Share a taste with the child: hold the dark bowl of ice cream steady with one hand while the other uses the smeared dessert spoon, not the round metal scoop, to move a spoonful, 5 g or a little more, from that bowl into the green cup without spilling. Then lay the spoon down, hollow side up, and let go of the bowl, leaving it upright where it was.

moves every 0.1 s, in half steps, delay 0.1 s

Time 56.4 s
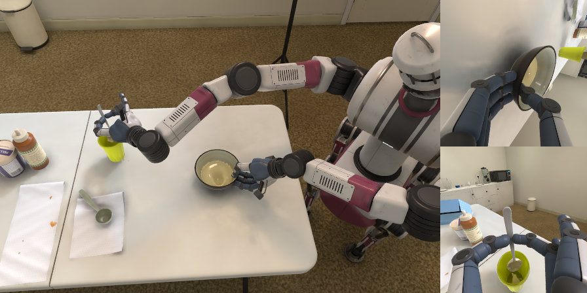C553 R414690424425518564565499576002t500485628i523581644m500505631r477577645e518663437 L519728394435571526434430526002t500512645i523496645m500492646r477494646e619667333

hold
hold
hold
hold
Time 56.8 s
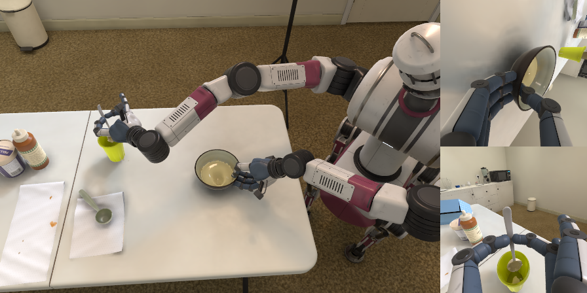C553 R414690424425518564565499576002t500485628i523581644m500505631r477577645e518663437 L519728394435571526434430526002t500512645i523496645m500492646r477494646e619667333

hold
hold
hold
hold
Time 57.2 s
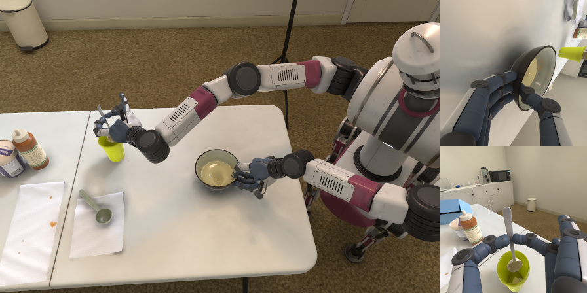C553 R414690424425518564565499576002t500485628i523581644m500505631r477577645e518663437 L519728394435571526434430526002t500512645i523496645m500492646r477494646e619667333

hold
hold
hold
hold
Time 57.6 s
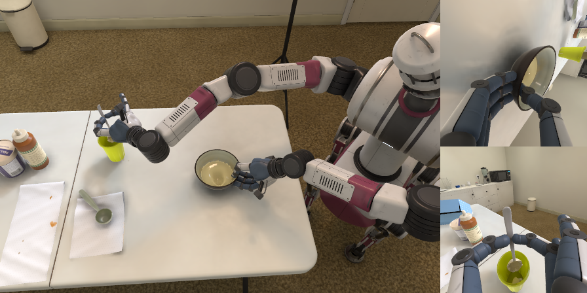C553 R414690424425518564565499576002t500485628i523581644m500505631r477577645e518663437 L519728394435571526434430526002t500512645i523496645m500492646r477494646e619667333

hold
hold
hold
hold
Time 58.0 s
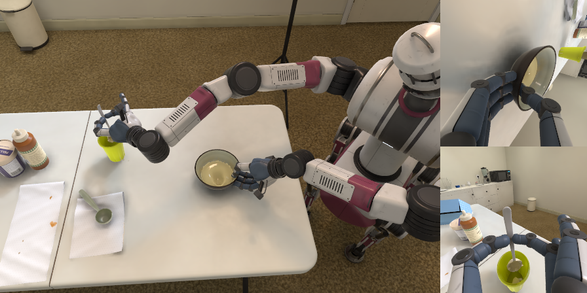C553 R414690424425518564565499576002t500485628i523581644m500505631r477577645e518663437 L519728394435571526434430526002t500512645i523496645m500492646r477494646e619667333

hold
hold
hold
hold
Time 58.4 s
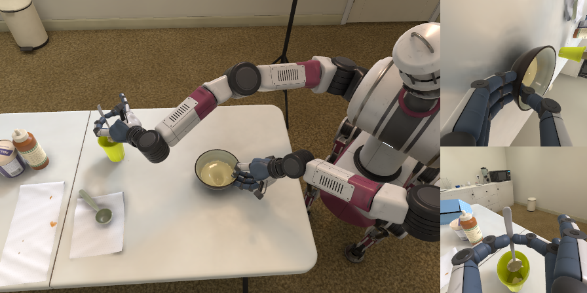C553 R414690424425518564565499576002t500485628i523581644m500505631r477577645e518663437 L519728394435571526434430526002t500512645i523496645m500492646r477494646e619667333

hold
hold
hold
Rt500506498m500487490
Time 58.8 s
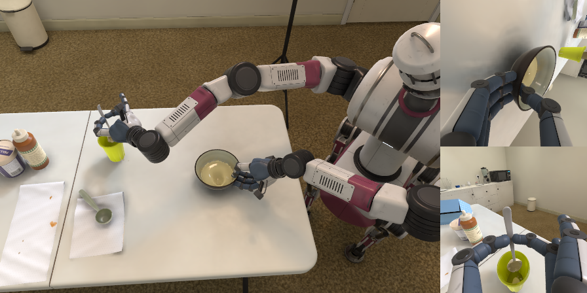C553 R414690424425518564565499576002t500485628i523581644m500505631r477577645e518663437 L519728394435571526434430526002t500512645i523496645m500492646r477494646e619667333

hold
hold
hold
hold
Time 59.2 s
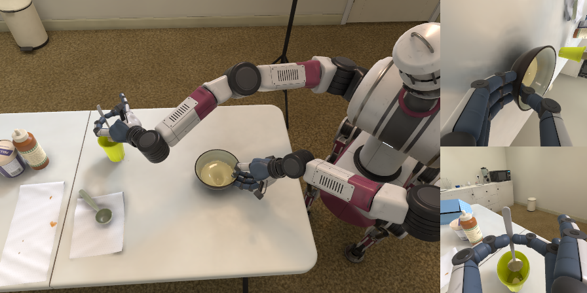C553 R414690424425518564565499576002t500484629i523581644m500504631r477577645e518663437 L519728394435571526434430526002t500512645i523496645m500492646r477494646e619667333

Rm500489492
hold
Rt500504498i500502498m500493495r500504498
Ri500504497r500508496
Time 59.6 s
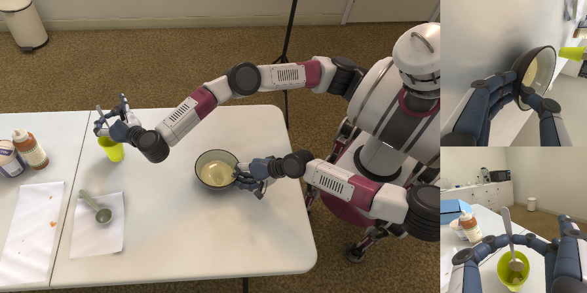C553 R414690424425518564565499576002t500484630i523581644m500504630r477578645e518663437 L519728394435571526434430526002t500512645i523496645m500492646r477494646e619667333

Ri500506496r500509495
Ri500507496m500493496r500508496
hold
Ri500504498r500504498
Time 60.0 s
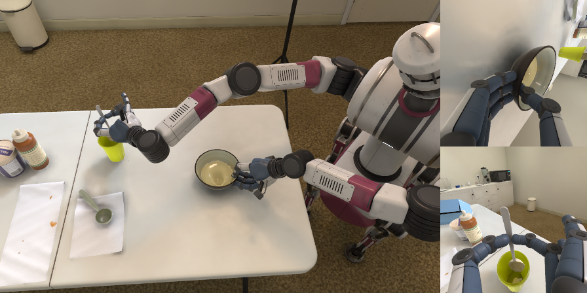C553 R414690424425518564565499576002t500484630i523588640m500504630r477588640e518663437 L519728394435571526434430526002t500512645i523496645m500492646r477494646e619667333

hold
hold
hold
hold
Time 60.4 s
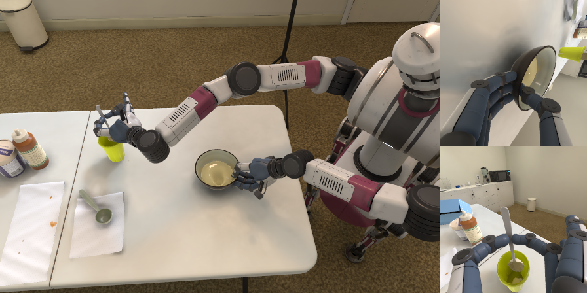C553 R414690424425518564565499576002t500484630i523590639m500504630r477590639e518663437 L519728394435571526434430526002t500512645i523496645m500492646r477494646e619667333

Lt500486494r500504499
hold
hold
Rt500505497m500494497r500501499
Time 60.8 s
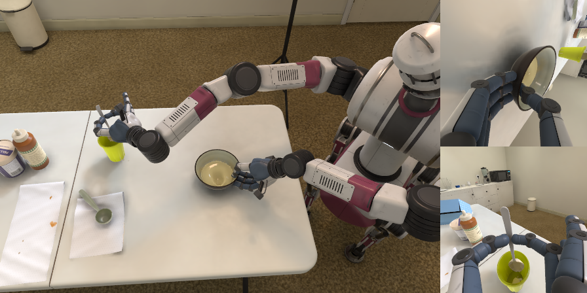C553 R414690424425518564565499576002t500484630i523590639m500504630r477590639e518663437 L519728394435571526434430526002t500512645i523496645m500492646r477494646e619667333

hold
hold
hold
hold
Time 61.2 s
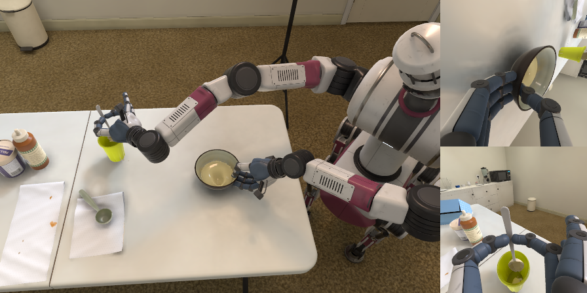C553 R414690424425518564565499576002t500484630i523590639m500504631r477590638e518663437 L519728394435571526434430526002t500512645i523496645m500492646r477494646e619667333

R500490500
R500480500
R504470501499500497500
R509464505496502494500
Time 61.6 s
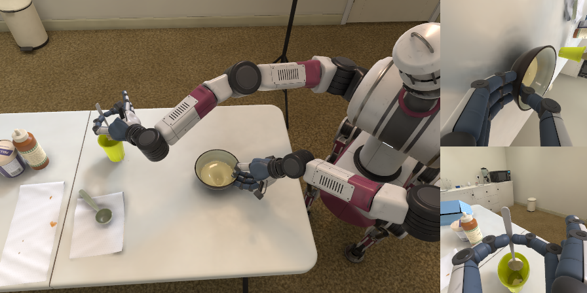C553 R414687424425519564565498576002t500484630i523590639m500504631r477590638e518661437 L519728394435571526434430526002t500512645i523496645m500492646r477494646e619667333

R515466512490502488500
R523476519483504483500
R529490526479506477500
R532502529476506474500
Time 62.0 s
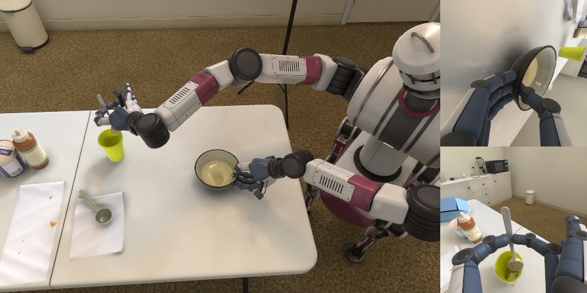C553 R419682428430534563567499575002t500484630i523590639m500504631r477590638e518654444 L519728394435571526434430526002t500512645i523496645m500492646r477494646e619667333

R534508530475506471500
R535508532475506471500
R535506531475506471500
R535508531475508471500
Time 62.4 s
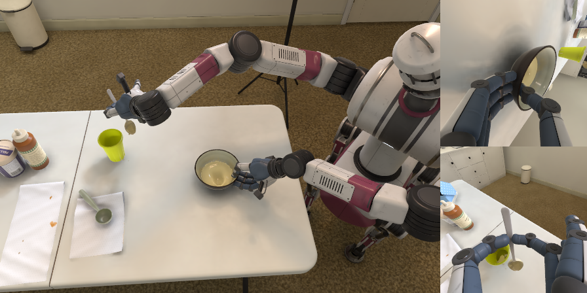C553 R426685434442558557569498572002t500484630i523590639m500504631r477590638e518650455 L519728394435571526434430526002t500512645i523496645m500492646r477494646e619667333

R538514529475508471500
R539522528475506471500t500505496m500495497
R541536526473506470500
R546548526473508469500
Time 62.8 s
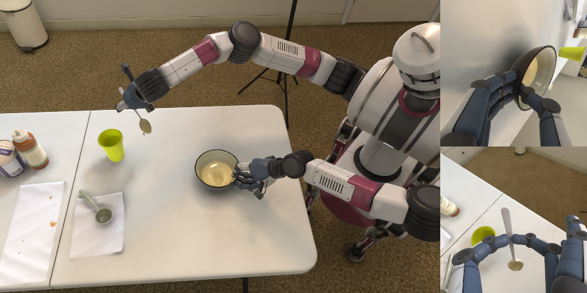C553 R435690440459579546572497570002t500484629i523590639m500505631r477590638e518650466 L519728394435571526434430526002t500512645i523496645m500492646r477494646e619667333

R548560525475508469500
R549566523475506471500t500505497i500499500m500493495r500499501
R550570521475506471500i500497501m500491495r500497502
R552570522473506470500i500496502m500490494r500496503
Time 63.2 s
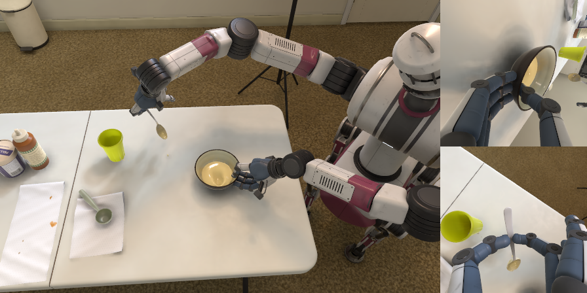C553 R446704444478592532574494567002t500485628i523589639m500505632r477590639e518656477 L519728394435571526434430526002t500512645i523496645m500492646r477494646e619667333

R552570522473508470500t500505498i500496503m500490493r500494503
R551570524473508470500t500506497i500496503m500489492r500494503
R552570522475506471500i500494503m500488491r500494503
R550570521475506471500r500495503
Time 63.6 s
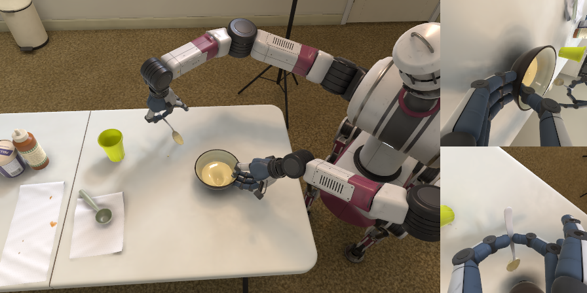C553 R457719448500599514576491565002t500486628i523584642m500505632r477583642e520663489 L519728394435571526434430526002t500512645i523496645m500492646r477494646e619667333

R544570519476506474500i500496502
R538570519479504477500i500497502r500497502 Lt500486493i500505498m500511495r500505498
R527564513485502484500
R518558509492502488500
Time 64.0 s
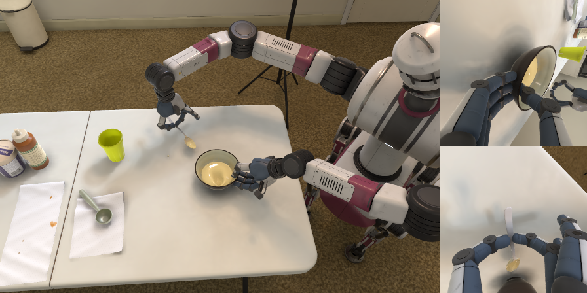C553 R465733451516599499576488564002t500486628i523579645m500505632r477579645e522670496 L519728394435571526434430526002t500512645i523496645m500492646r477494646e619667333

R509546504
R504532501
R500518500
R500510500
